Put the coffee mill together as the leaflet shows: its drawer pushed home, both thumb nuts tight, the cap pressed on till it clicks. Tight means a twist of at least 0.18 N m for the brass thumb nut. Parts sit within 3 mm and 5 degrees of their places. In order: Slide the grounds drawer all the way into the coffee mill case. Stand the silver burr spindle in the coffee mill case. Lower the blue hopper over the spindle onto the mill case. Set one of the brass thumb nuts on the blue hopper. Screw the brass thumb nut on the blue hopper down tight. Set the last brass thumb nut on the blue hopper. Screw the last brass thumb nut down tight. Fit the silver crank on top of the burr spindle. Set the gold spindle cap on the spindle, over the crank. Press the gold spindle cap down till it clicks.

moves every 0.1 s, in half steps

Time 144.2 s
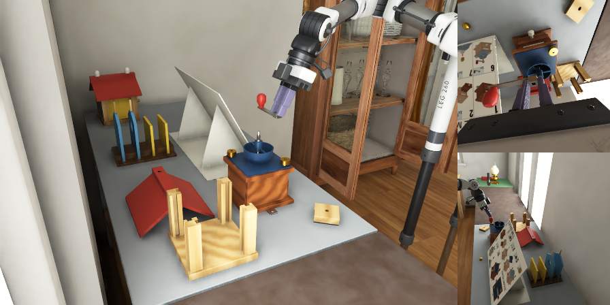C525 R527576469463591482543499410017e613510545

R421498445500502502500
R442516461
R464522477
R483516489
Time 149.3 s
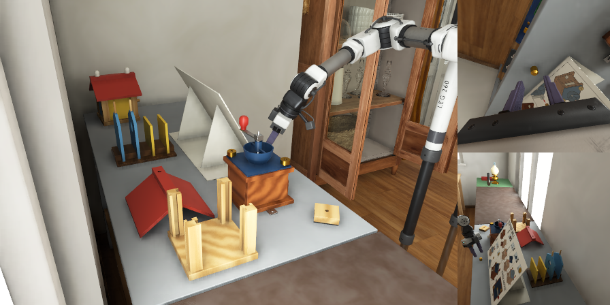C525 R531621522460590515465500407040e627535556

R496516498
R492532499
R490538499
R490534499
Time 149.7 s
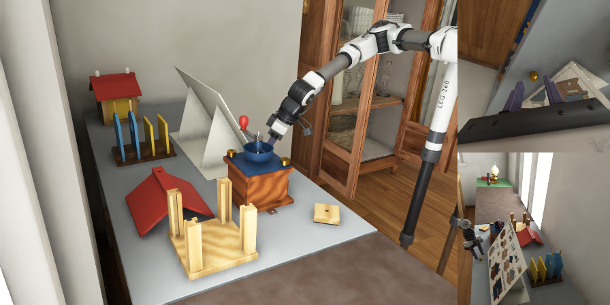C525 R529627521460590515465500406040e625538555

R492530501
R494526503
R496514502
R498504500
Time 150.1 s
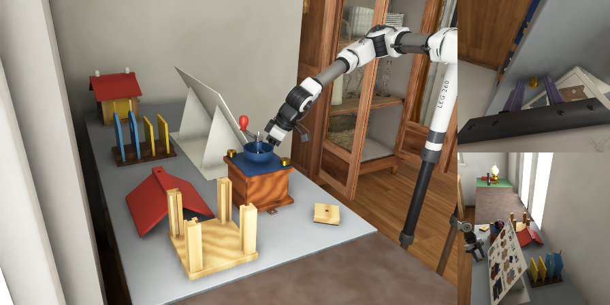C525 R528631522460590515465500406040e623541554

hold
R500500500
R500500500500500500460
hold
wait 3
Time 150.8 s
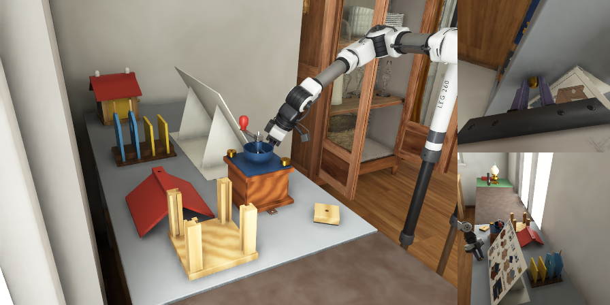C525 R528631522460590515465500406018e623542554

hold
R500498500
R500484500
R500468500
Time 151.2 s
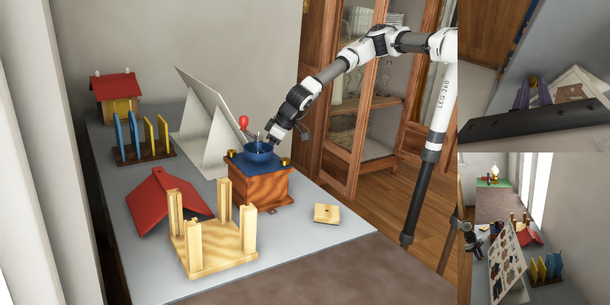C525 R528629522460590515465500406017e623541554

R500462500
R500468500
R500482500
R500492500
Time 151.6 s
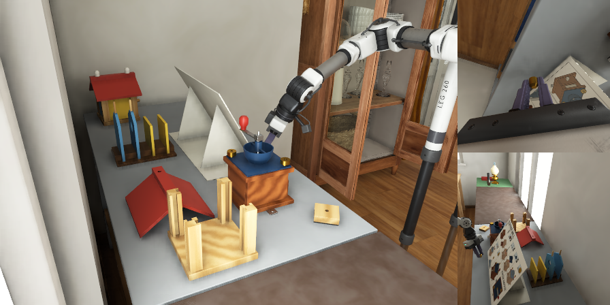C525 R528624522460590515465500406017e624536555

hold
hold
R497480490500498500500e502496502
R496454480500496500500
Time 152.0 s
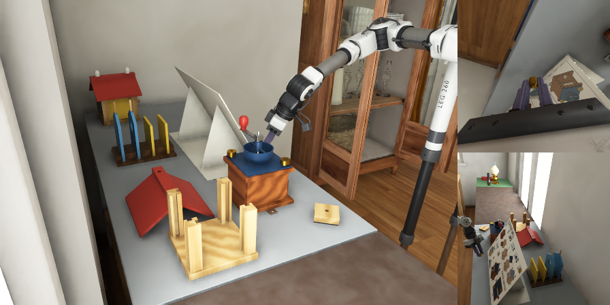C525 R528621520460590515466500406017e624536555

R493424466500494500500
R492402459500494500500
R489384449500492500500
R489376445500490500500
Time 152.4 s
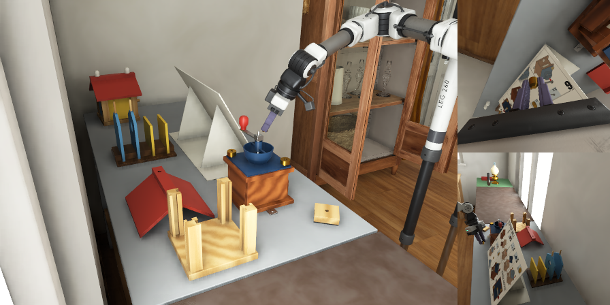C525 R526600512459590513470500404017e623525553

R488376439498490498500e486436481
R486384433498490498500e480446478
R482408411500486500500
R478438392500484500500
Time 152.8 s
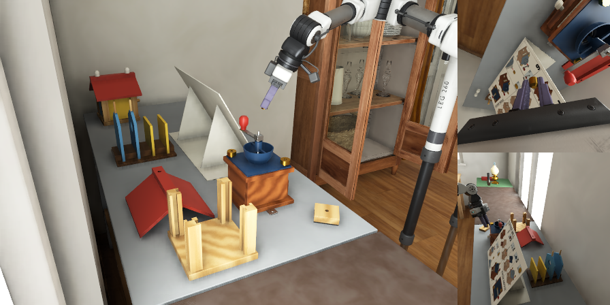C525 R523579496458590509479500402017e618513549

R477470374500484500500
R474492370498486500500
R475504376500488500500
R478508394500492502500
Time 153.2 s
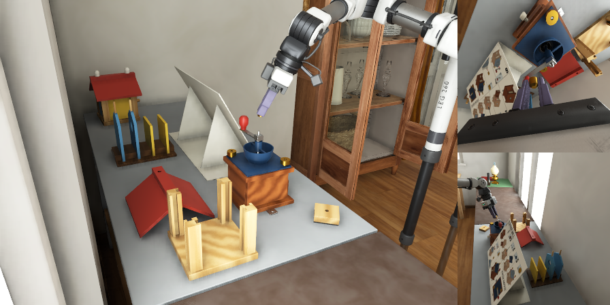C525 R519577470458591505488500401017e602510538

R487516423500494502500
R492520455
R496516480500498500500
hold
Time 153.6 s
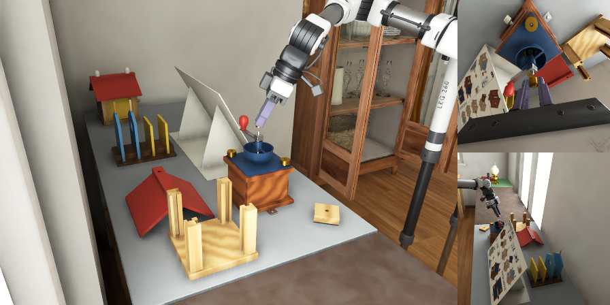C525 R517580461457590504490500400017e594512531

hold
R500500500
hold
R500508500
R500516500
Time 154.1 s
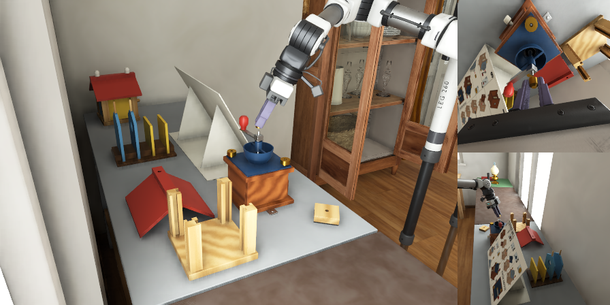C525 R517581461457590504490500400017e594512531

R500520500
R500518500
R500514500
R500512500
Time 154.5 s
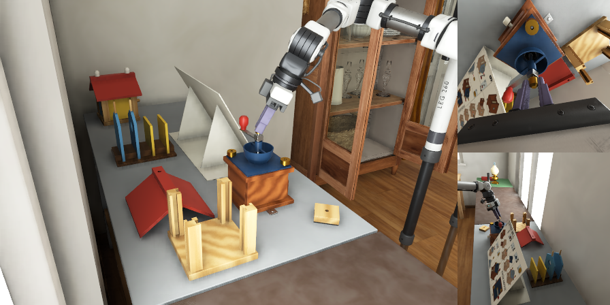C525 R517584461457590504490500400017e593514531

R500508502
hold
hold
R500502500500498500500
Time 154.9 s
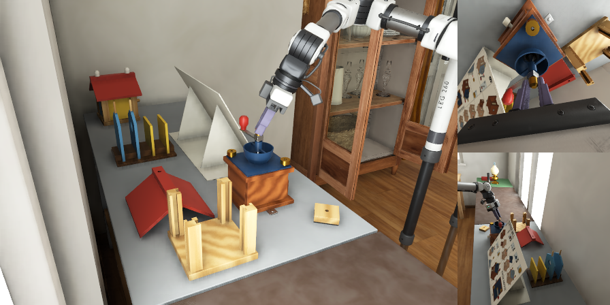C525 R517585461457590504491500400017e593514531

hold
R498504500500500500500
R498506500
R498510500
R498512500
R498514500
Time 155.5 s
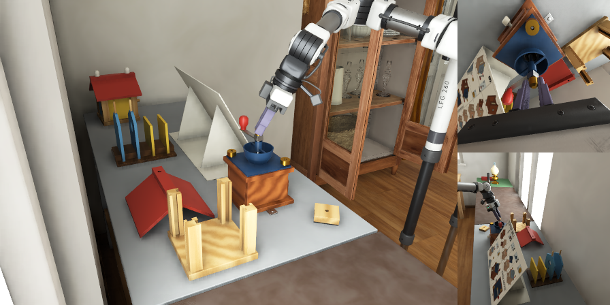C525 R517586461457590504491500400017e593514531

hold
hold
hold
R500506500
R500500500
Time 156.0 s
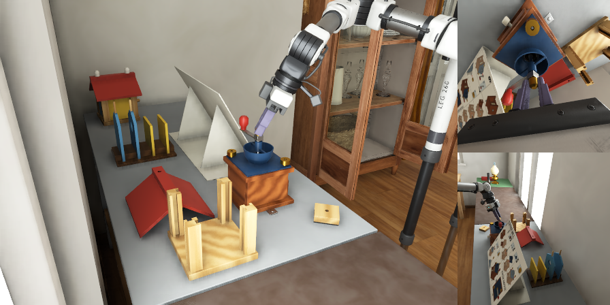C525 R517586461457590504491500400017e593515531

R500494500
R502490500
R502490500
hold
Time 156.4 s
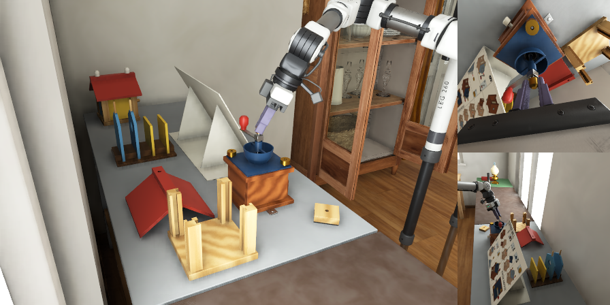C525 R517584461457590504491500400017e593514531

hold
hold
R500506500
R500510500
R500510500
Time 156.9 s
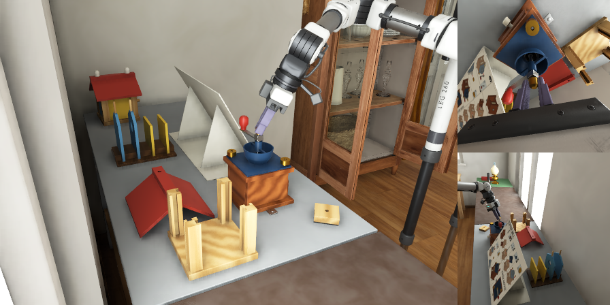C525 R517585461457590504491500400017e593514531

hold
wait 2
R500502500500500500511
hold
hold
